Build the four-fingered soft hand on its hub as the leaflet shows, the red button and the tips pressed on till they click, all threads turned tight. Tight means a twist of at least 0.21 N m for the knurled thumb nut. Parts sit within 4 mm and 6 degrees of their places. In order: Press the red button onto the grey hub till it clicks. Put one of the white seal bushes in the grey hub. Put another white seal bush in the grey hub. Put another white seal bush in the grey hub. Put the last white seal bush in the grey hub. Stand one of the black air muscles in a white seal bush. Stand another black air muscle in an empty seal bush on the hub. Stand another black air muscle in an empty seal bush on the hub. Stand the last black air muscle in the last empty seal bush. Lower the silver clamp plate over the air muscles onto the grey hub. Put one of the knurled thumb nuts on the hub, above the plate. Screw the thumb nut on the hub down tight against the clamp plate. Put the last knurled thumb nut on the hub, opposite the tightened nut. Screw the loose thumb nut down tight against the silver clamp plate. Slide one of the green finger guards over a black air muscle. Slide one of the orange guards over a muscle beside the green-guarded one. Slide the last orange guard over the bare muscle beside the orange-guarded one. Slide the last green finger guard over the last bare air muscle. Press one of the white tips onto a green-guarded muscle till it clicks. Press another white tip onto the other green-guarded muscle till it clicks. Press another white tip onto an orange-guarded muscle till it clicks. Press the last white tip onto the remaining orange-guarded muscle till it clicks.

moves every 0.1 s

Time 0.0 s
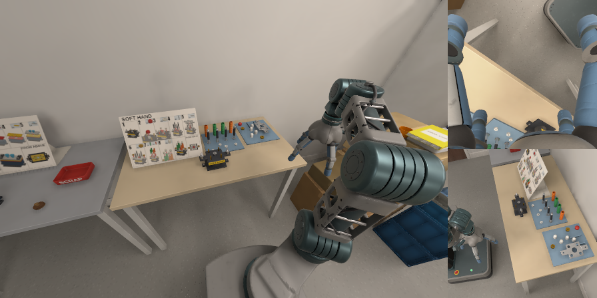C542 R591608360500600500402500482160t500407658i593500658m500593658r407500658e571552292

hold
R500497500
R500491500e500491500
R500482500e500482500
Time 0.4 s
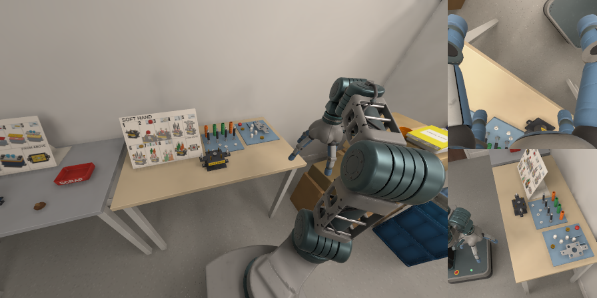C542 R591608360500600499402500482160t500407658i593500658m500593658r407500658e571553292

R500476500e500477500
R500473500e500478501
R500476500e500479501
R499479500e500479500
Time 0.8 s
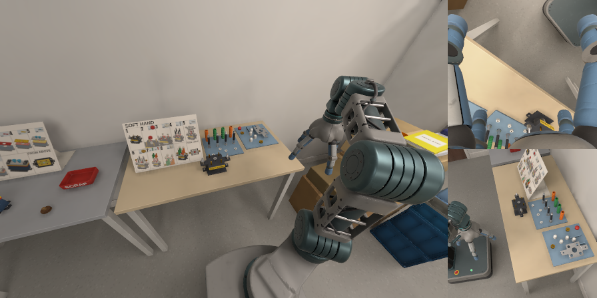C542 R591606360500600500402500482160t500407658i593500658m500593658r407500658e571553292

R500484500e500479499
R500491500e500484499
hold
hold
